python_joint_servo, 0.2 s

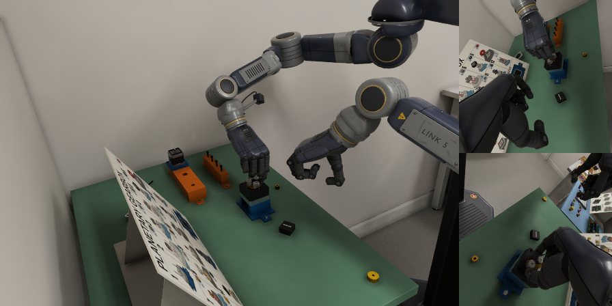R joints 59 83 -96 77 121 -78 -89, 466 -261 95, 2 -1 -100, -17 99 -2, 10, tips 15 30 124, 15 64 126, 6 44 71, -10 40 65, -22 40 57. L joints 20 71 -74 103 59 -75 22, 433 -59 171, 0 0 -100, -57 82 0, 27, tips 16 -18 107, 16 -76 108, 6 -44 74, -10 -40 66, -22 -39 60. Torso joints 557. Base. Camera 846 462 607, -35 -81 -47, -90 44 -9
right.servo_j([1.036, 1.451, -1.679, 1.337, 2.111, -1.361, -1.547])
right.gripper.move(0.010)
right.move_thumb(0.015, 0.030, 0.124)
right.move_index(0.015, 0.064, 0.126)
right.move_middle(0.006, 0.044, 0.071)
right.move_ring(-0.010, 0.040, 0.065)
right.move_little(-0.022, 0.040, 0.057)
left.servo_j([0.341, 1.231, -1.283, 1.805, 1.038, -1.313, 0.391])
left.gripper.move(0.027)
left.move_thumb(0.016, -0.018, 0.107)
left.move_index(0.016, -0.076, 0.108)
left.move_middle(0.006, -0.044, 0.074)
left.move_ring(-0.010, -0.040, 0.066)
left.move_little(-0.022, -0.039, 0.060)
torso.move(0.557)
base.move(0.000, 0.000, 0.000)

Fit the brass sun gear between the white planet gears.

right.gripper.move(0.009)
right.move_thumb(0.015, 0.029, 0.124)
right.move_index(0.015, 0.063, 0.126)
right.move_middle(0.006, 0.044, 0.073)
right.move_ring(-0.010, 0.040, 0.066)
right.move_little(-0.022, 0.040, 0.058)
left.move_little(-0.021, -0.039, 0.060)
